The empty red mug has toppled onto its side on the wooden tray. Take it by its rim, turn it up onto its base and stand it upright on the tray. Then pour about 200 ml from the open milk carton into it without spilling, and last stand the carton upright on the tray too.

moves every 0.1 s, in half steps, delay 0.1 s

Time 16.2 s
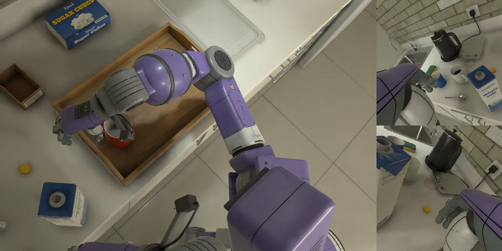C567 R470701315503599487401501489053t515512624i522581625m504581625r487582622e546688364 L493650250500600500600500500096t515512623i521394624m504394625r487393622e520641185

R480496477466504495500t500499500i499501500m500501500r500501500
R480498477466504495500t500493500i499506500m500507500r500507500
R483498477468502496500t500499500i500501500m500501500r500502499
R485500476468502496500t500493500i500507500m500507500r500507499
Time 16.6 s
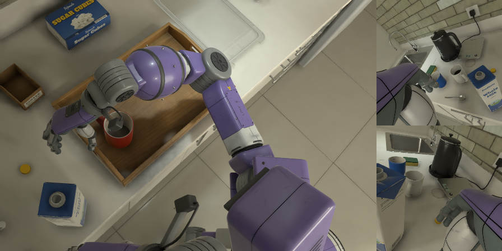C567 R466700309505593464400502491063t515508624i521586625m504586625r487587622e545689363 L493650250500600500600500500096t515512623i521394624m504394625r487393622e520641185

R486500478466504495500t500498500i500502500m500502500r500501500
R486502478465504496500t500493500i500507500m500507500r500507500
R487504482466502495500t500498500i500502500m500502500r500502500
R490506482466502495500t500493500i500507500m500507500r500507500
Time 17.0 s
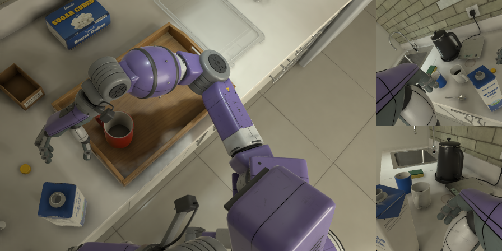C567 R463700304507581442400503492074t515503625i521591625m504591625r487592622e545692363 L493650250500600500600500500096t515512623i521394624m504394625r487393622e520641185

R491506484466502495500t500498500i500502500m500502500r500502500
R493508485468504496500t500493500i500507500m500507500r500507500
R495508488469504495500t500497500i500502500m500502500r500502500
R498508491473502497500t500494500i500506500m500506500r500506500
